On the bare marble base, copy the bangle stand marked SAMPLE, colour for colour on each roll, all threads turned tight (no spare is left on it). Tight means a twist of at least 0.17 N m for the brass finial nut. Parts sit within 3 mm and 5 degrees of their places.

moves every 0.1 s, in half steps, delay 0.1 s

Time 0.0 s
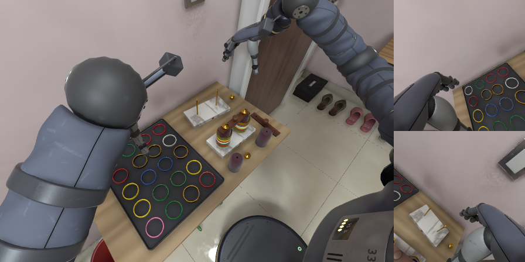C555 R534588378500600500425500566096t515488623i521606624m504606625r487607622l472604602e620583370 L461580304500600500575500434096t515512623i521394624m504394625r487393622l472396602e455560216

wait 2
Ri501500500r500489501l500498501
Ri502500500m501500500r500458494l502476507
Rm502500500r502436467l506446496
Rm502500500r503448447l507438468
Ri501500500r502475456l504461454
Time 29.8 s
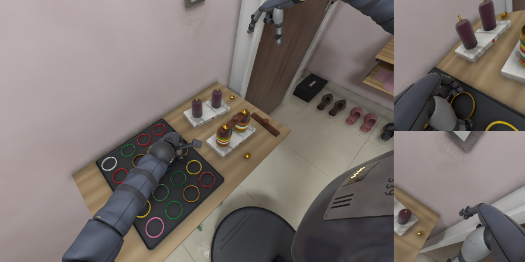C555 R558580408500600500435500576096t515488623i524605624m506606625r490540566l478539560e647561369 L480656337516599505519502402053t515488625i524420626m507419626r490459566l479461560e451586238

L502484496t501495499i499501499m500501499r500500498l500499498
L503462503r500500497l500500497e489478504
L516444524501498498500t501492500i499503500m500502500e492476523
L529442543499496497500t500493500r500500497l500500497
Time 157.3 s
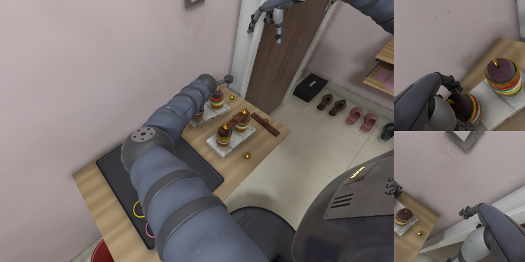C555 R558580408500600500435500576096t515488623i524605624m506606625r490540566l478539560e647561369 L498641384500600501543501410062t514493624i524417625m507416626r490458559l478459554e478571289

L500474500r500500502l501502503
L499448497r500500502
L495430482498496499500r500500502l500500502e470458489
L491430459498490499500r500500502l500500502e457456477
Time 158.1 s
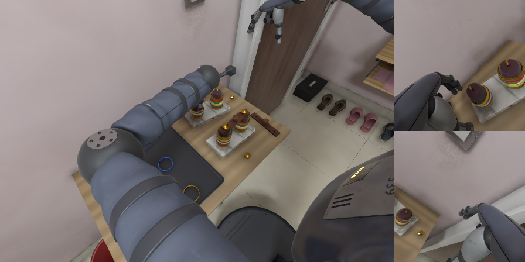C555 R558580408500600500435500576096t515488623i524605624m506606625r490540566l478539560e647561369 L495626370500600501553501415065t515493624i524414625m507414626r490459565l479461559e465562280

L480528394497474501500r500501501
L480528394497474501500
L479528393498474499500e468516443
L479530393500474500500e471516442
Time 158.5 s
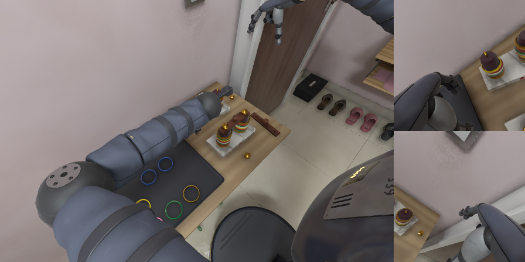C555 R558580408500600500435500576096t515488623i524605624m506606625r490540566l478539560e647561369 L490631347500600501569501428065t515493624i524414625m507414626r490460566l479461559e456566268

L479532393499472502500e475520441
L479530393497472501500e477520438
L480530394498474499500e480520435
L480530394498474499500e483520434
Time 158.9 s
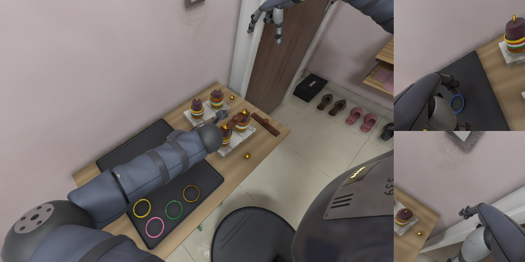C555 R558580408500600500435500576096t515488623i524605624m506606625r490540566l478539560e647561369 L485637323499600501582501443065t515493624i524414625m507414626r490460566l479461560e450569254

L480528395497474501500e485520433
L480528395497474501500e489518430
L480528395500474500500e490512426
L482528401500476500500
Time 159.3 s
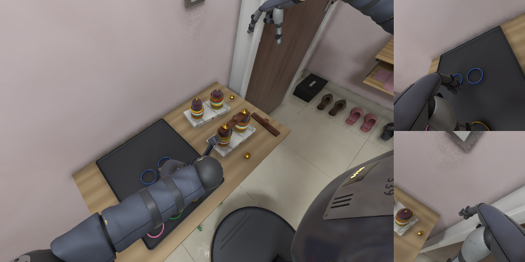C555 R558580408500600500435500576096t515488623i524605624m506606625r490540566l478539560e647561369 L481643300499600501592501460065t515493624i524414625m507414626r490460566l479461560e446573239

L486522422500482500500
L490514448497486501500
L494506473
L499502493
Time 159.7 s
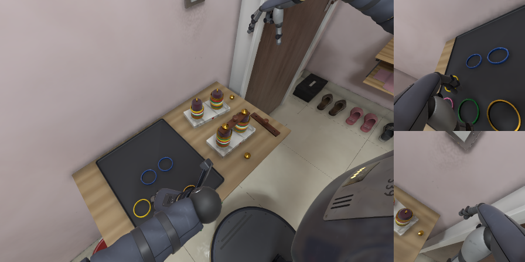C555 R558580408500600500435500576096t515488623i524605624m506606625r490540566l478539560e647561369 L478648283499600501597501474065t515493624i524414625m507414626r490460566l479461560e445575226

L500500500500500500500
hold
L500502500
L499512502
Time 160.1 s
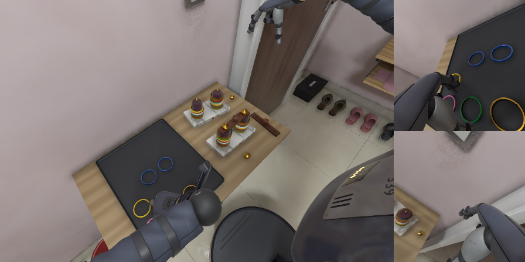C555 R558580408500600500435500576096t515488623i524605624m506606625r490540566l478539560e647561369 L477648282499600500597501475065t515493624i524414625m507414626r490460566l479461560e445575225

L501524503
L501532503
L500532500e504510506
L500526500e502506505
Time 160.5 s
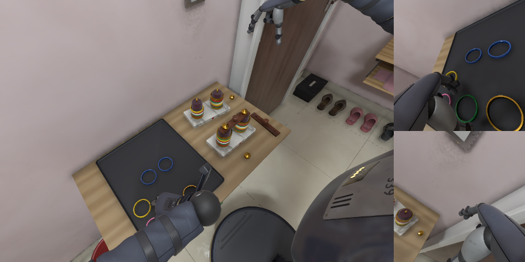C555 R558580408500600500435500576096t515488623i524605624m506606625r490540566l478539560e647561369 L477654282499600500597501475065t515493624i524414625m507414626r490460566l479461560e446578225

L500518500e501506503
L501510498
hold
L500502500t500499500
hold
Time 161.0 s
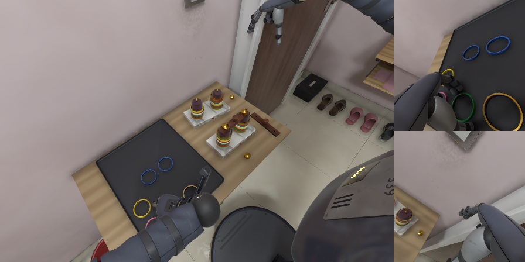C555 R558580408500600500435500576096t515488623i524605624m506606625r490540566l478539560e647561369 L477657282499600500597501475065t515493624i524414625m507414626r490460566l479461560e447579226

Lt500495500i500504500m500504500
Lt500487500i500512500m500512500
Li500512500
Lt500488500i500512500m500512500
Lt500498500i499500500m500500499
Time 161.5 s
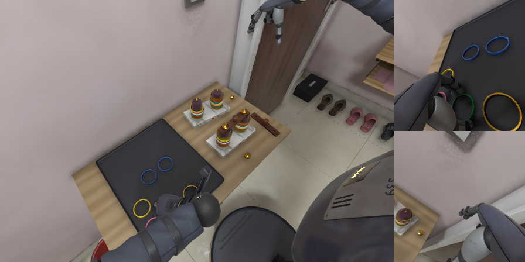C555 R558580408500600500435500576096t515488623i524605624m506606625r490540566l478539560e647561369 L478657282499600500597501475052t515489625i524423626m507421626r490460566l479461560e447579226

Lt501494500i499500500m500501499r500500498l500500498
L500500500r500500497
L500480500t501493499i500503499m500503499l501500497
L501460507500502500500r500500497
L505452533500508500500m500504499r500500497l501499498
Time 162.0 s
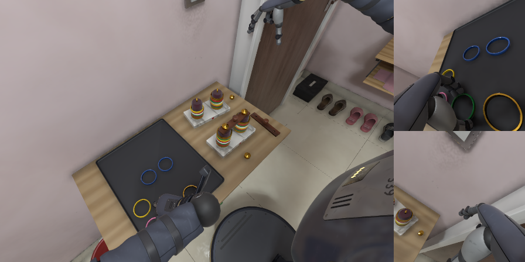C555 R558580408500600500435500576096t515488623i524605624m506606625r490540566l478539560e647561369 L477655283499600500597501475053t515488625i524422626m507420625r490460564l479461557e447578226

L511454561500516500500e495478546
L516458583500520500500r500499498l500499498e500480565
L520462596500522500500e504482571
L521464598500524500500e508480573
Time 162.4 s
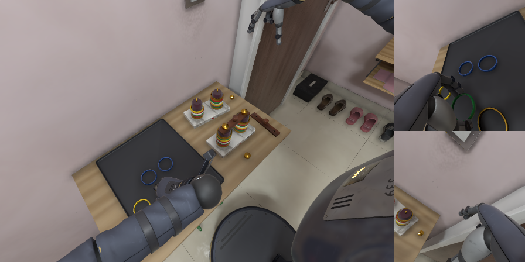C555 R558580408500600500435500576096t515488623i524605624m506606625r490540566l478539560e647561369 L480645294499600500594501465052t515489624i524422625m507421625r490460561l479460555e446574235

L520462600500526500500
L519462597500526500500
L519464597501524498500
L519464597501524498500e518474560
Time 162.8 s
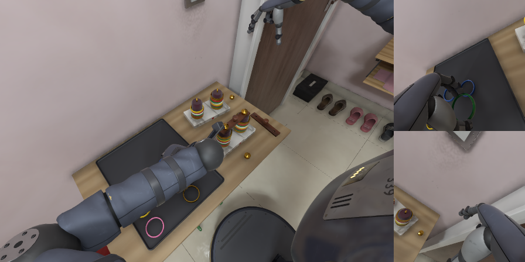C555 R558580408500600500435500576096t515488623i524605624m506606625r490540566l478539560e647561370 L484637316499600500585501448052t515489624i524422625m507421625r490459560l479460554e448570250

L521464598500524500500t500493500r500499499l500500499e520470561
L520462600502524501500e523476558
L519464597502524501500e525478554
L519466597500526500500e529480554
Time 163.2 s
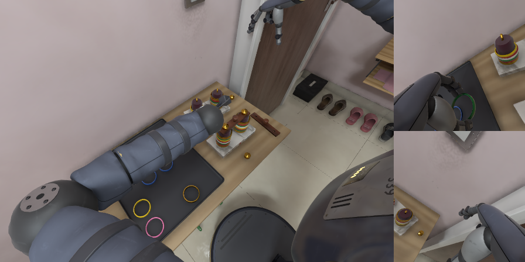C555 R558580408500600500435500576096t515488623i524605624m506606625r490540566l478539560e647561369 L489629338499600500575500433052t515489624i524422625m507421625r490459559l478460554e453564263

L520470600501526498500e534482554
L519476602503526499500e539484556
L519484602502524501500e545492557
L519494602502524501500e551500554
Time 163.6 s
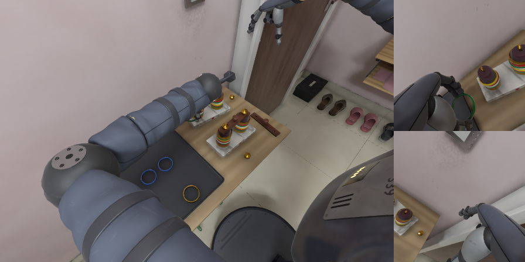C555 R558580408500600500435500576096t515488623i524605624m506606625r490540566l478539560e647561369 L493623360500600500560500420052t515489624i524422625m507421625r490458559l478460553e460560276

L519504597503524499500e554506552
L514512574501520498500
L509514550502512501500
L503510523502506501500
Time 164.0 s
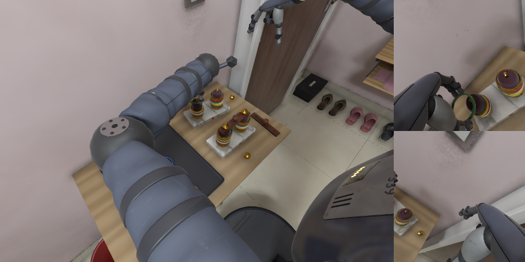C555 R558581408500600500435500576096t515488623i524605624m506606625r490540566l478539560e647561369 L497623381500600499545499411052t515489624i524422625m507421625r490458559l478460553e472561287

L500504504
hold
hold
L503522499
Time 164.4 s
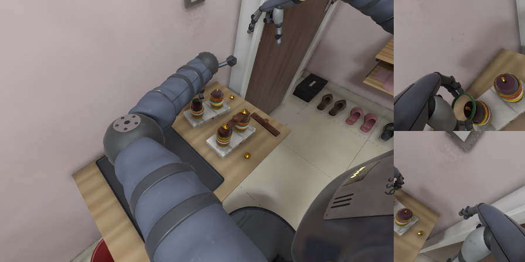C555 R558580408500600500435500576096t515488623i524605624m506606625r490540566l478539560e647561369 L498624384500600500543500410052t515489624i524422625m507421625r490458559l478460553e474562289

L505542498
L504554500
L500558500
L498548499
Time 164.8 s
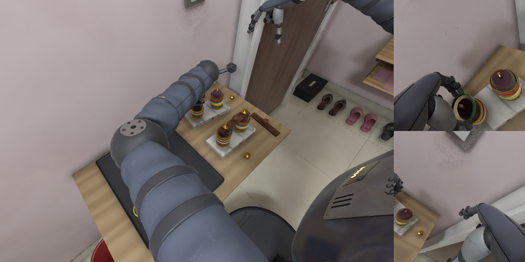C555 R558580408500600500435500576096t515488623i524605624m506606625r490540566l478539560e647561369 L498632384500600500543500410052t515489624i524422625m507421625r490458559l478460553e476566289

L501530498e506510501
L501514498
hold
hold
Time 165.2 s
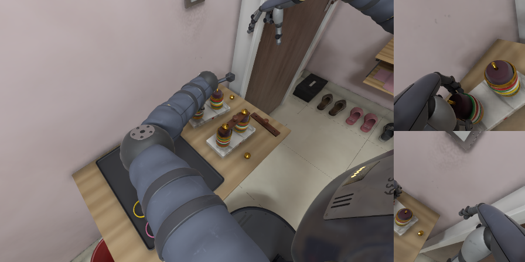C555 R558580408500600500435500576096t515488623i524605624m506606625r490540566l478539560e647561369 L498639384500600500543500410052t515489624i524422625m507421625r490458559l478460553e478570289

hold
Lt500497500i500501500m500502500
L500498500t501500500i500501500m500501500
Lt500501500i500498500m500498500e500512496
Lt500503500i500497500m500497500
Lt500504500i500495500m500496500
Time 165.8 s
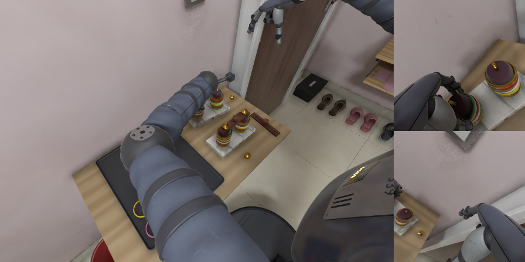C555 R558580408500600500435500576096t515488623i524605624m506606625r490540566l478539560e647561369 L498639384500600500543500410054t515490624i524422625m507420625r490458559l478460553e478571289

Li500494500m500495500r500500502l500500502
Lt500501500i500495500r500501504l500500503
Lr500501505l500500503
L500486500r500502503
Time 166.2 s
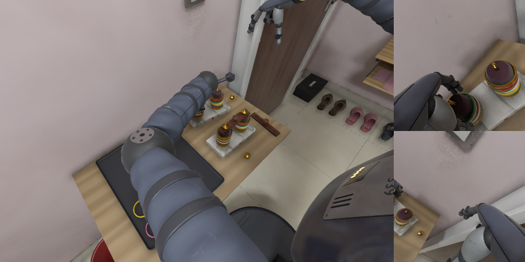C555 R558580408500600500435500576096t515488623i524605624m506606625r490540566l478539560e647561369 L498639384500600500543500410063t515493624i524416625m507415625r490458560l478460554e478571289

L500462500r500500502l500500502
L499440487r500500502
L497430466500504500500
L494438439500508500500
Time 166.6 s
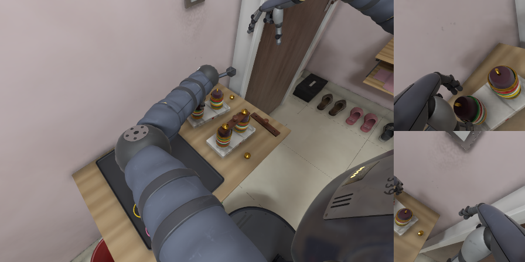C555 R558581408500600500435500576096t515488623i524605624m506606625r490540566l478539560e647561369 L498632383500600500543500410064t515493624i524414625m507414625r490460565l478460558e475568288

L492458412500510500500l501501501
L490482396501510498500
L492500392500512500500
L492516392498512499500l500500501
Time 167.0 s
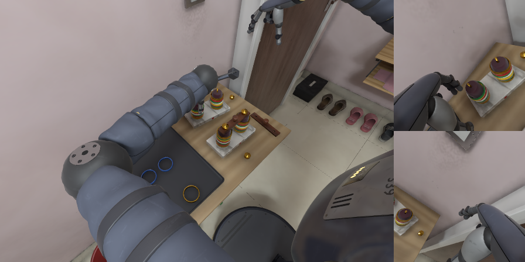C555 R558580408500600500435500576096t515488623i524605624m506606625r490540566l478539560e647561369 L497622368499600501538501407064t515493624i524414625m507414625r490460566l478460559e460564275

L494526393498512499500
L493534395498512499500e459510417
L492540397498512499500e468510419
L493542399498512499500e472514414
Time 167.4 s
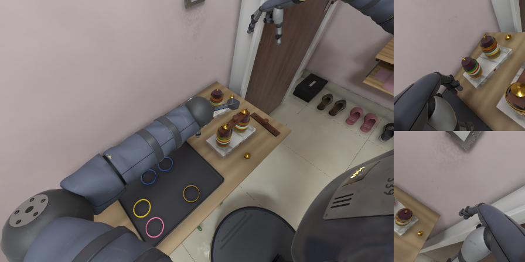C555 R558580408500600500435500576096t515488623i524605624m506606625r490540566l478539560e647561369 L495627342500600501528501404064t515493624i524414625m507414625r490460566l479460560e450566257

L494546402498512499500e478516414
L492548401500512500500e483516408
L492546401500512500500e488514406
L494546402500512500500e495510406
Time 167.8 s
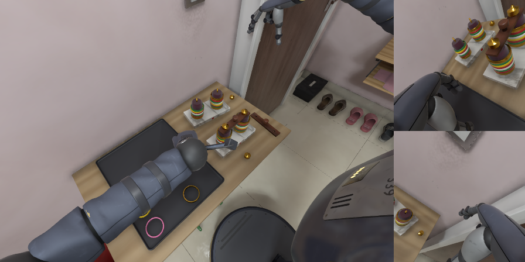C555 R558580408500600500435500576096t515488623i524605624m506606625r490540566l478539560e647561369 L494636320500600501519501402064t515493624i524414625m507414625r490460566l479460560e445569237

L494546404500510500500
L494538417498508499500
L496528439498508499500
L498518464
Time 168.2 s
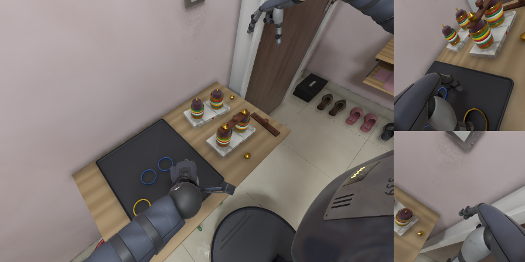C555 R558580408500600500435500576096t515488623i524605624m506606625r490540566l478539560e647561369 L492646300500600501512501401064t515493624i524414625m507414625r490460566l479460560e444571217

L497508486
hold
hold
L500500500
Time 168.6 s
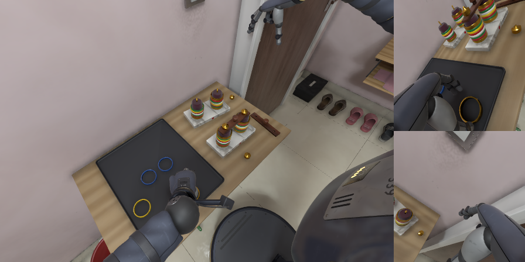C555 R558580408500600500435500576096t515488623i524605624m506606625r490540566l478539560e647561369 L492648295500600501510501400064t515493624i524414625m507414625r490460566l479460560e445571212

L500506500
L502518501
L502528501
L500532500
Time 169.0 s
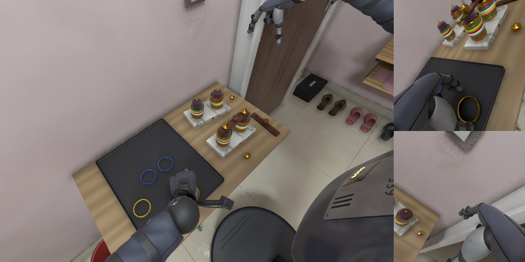C555 R558580408500600500435500576096t515488623i524605624m506606625r490540566l478539560e647561369 L492651295500600501510501400064t515493624i524414625m507414625r490460566l479460560e445572213

L500530500
L500522500
L500514500
hold
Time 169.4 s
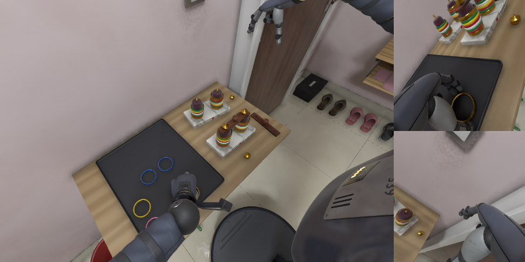C555 R558580408500600500435500576096t515488623i524605624m506606625r490540566l478539560e647561369 L492656295500600501510501400064t515493624i524414625m507414625r490460566l479460560e446575214

hold
Lt500495500i499505500m500504500
Lt500488500i499513500m500512500
hold
Lt500488500i500511500m500512500
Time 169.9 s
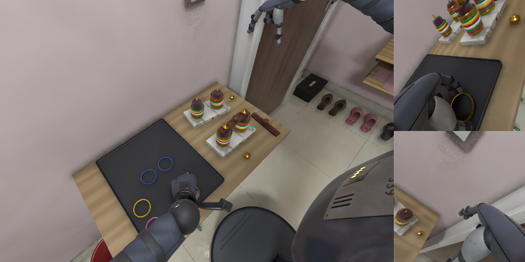C555 R558580408500600500435500576096t515488623i524605624m506606625r490540566l478539560e647561369 L492657295500600501510501400058t515491624i524419625m507417625r490460566l479460560e446576214

Lt501497500i500499500m500499500
Lt501494500i500501500m499500499r500500498l500500498
L498500499r500500497
L500482500t501493499i500503499m500502499l501500497e495486502
L501460507r500500497e491476507
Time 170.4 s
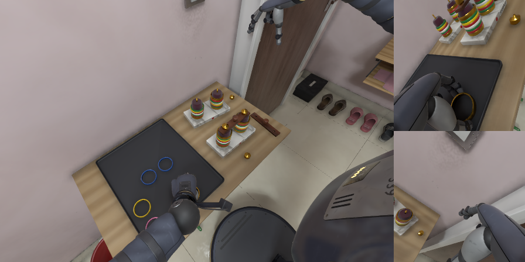C555 R558580408500600500435500576096t515488623i524605624m506606625r490540566l478539560e647561369 L492656295500600501510501400054t515490625i524422626m506421625r490460564l478460558e446576214

L502450531500498500500m500503500r500500497l501499498
L504450556500496500500t500494500i499504500l500500498
L505454579500496500500
L505458594500496500500r500499498l500500498
